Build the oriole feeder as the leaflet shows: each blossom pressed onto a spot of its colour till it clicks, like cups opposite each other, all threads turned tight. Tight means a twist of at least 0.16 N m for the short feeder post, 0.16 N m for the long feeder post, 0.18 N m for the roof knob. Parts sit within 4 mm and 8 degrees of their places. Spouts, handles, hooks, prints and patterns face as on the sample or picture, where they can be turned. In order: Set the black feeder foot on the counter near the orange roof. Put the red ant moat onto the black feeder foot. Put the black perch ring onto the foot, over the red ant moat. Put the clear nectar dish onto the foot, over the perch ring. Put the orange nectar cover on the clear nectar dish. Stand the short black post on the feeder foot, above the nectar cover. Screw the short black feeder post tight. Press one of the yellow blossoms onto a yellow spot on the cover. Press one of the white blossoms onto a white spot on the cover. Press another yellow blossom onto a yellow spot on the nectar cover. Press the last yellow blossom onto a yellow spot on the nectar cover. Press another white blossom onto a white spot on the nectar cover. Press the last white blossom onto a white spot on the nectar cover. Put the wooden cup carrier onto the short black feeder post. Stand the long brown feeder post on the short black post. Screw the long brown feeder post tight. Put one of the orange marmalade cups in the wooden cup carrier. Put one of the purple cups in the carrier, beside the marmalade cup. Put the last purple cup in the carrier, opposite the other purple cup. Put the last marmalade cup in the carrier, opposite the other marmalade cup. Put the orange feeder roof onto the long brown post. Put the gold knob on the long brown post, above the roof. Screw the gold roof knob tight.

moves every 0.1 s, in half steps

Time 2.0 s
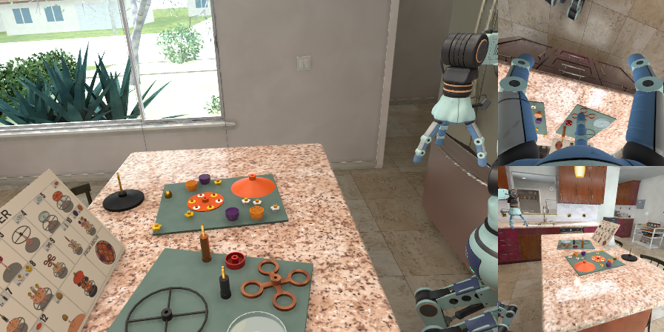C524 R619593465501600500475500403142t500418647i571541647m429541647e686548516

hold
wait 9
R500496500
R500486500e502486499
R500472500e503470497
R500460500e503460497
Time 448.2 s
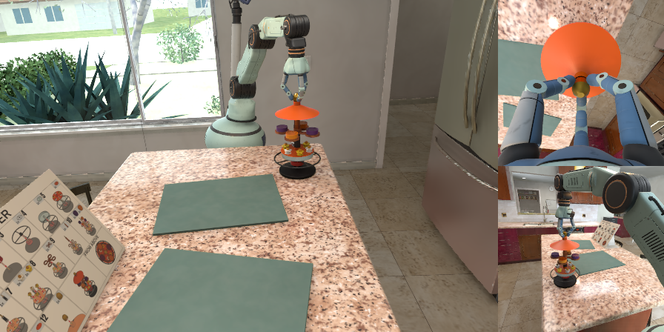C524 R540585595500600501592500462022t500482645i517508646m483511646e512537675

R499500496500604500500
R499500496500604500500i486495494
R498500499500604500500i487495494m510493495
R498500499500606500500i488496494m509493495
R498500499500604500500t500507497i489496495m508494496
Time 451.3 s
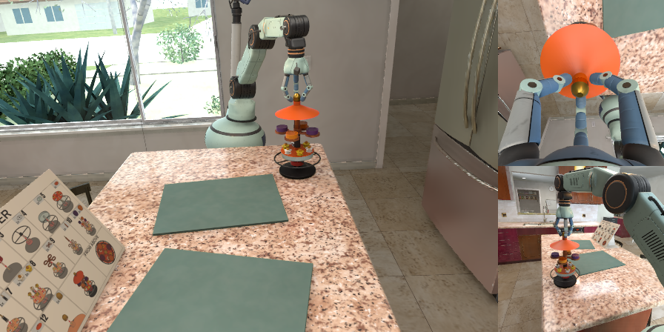C524 R540585595500600501413500549034t500475646i521512646m478513646e512537675

R500500500500396500500i501501501
R500500500500398500500
R502500499500396500500i501501500
R502500499500394500500m499501500
R500500500500396500500
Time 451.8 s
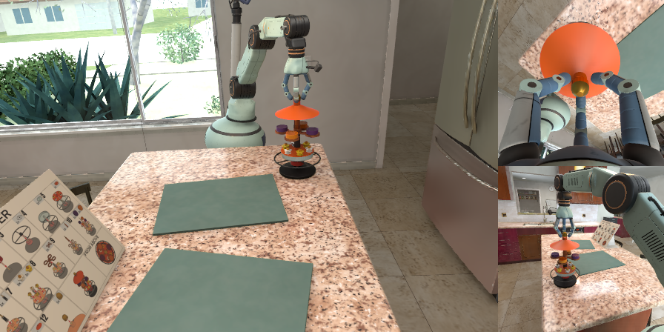C524 R540585595500600501411500455036t500474647i523513646m478513646e512538675

R500500500500396500500
R500500500500396500500
R500500500500398500500
R500500500500398500500
R500500500500394500500
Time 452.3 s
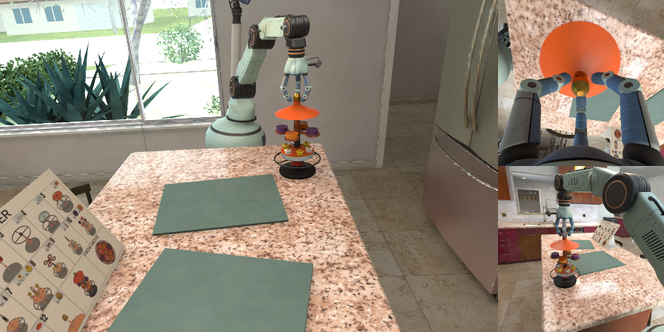C524 R540585595500600500488500401037t500474647i523514646m477514646e512537675

R500500500500396500500
R500500500500396500500
R500500500500396500500
R501500502500394500500
R501500502500396500500
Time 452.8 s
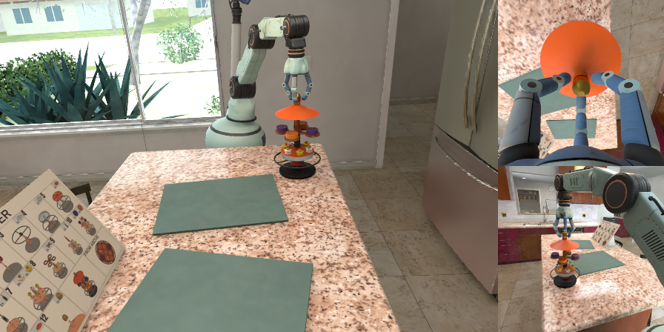C524 R540585595500600500576500435037t500474647i523514646m477514646e512537675

R500500500500398500500
R500500500501396502500
R500500500501394502500
R500500500500396500500
R500500500500396500500
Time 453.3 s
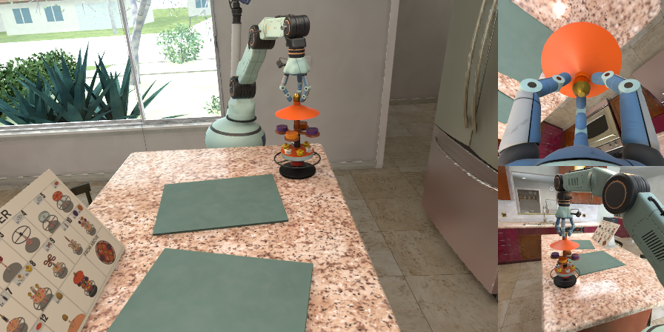C524 R540585595500600501596500527037t500474647i523514646m477514646e512538675

R500500500500396500500
R500500500500398500500
R500500500500396500500
R500500500500396500500
R500500500499396498500
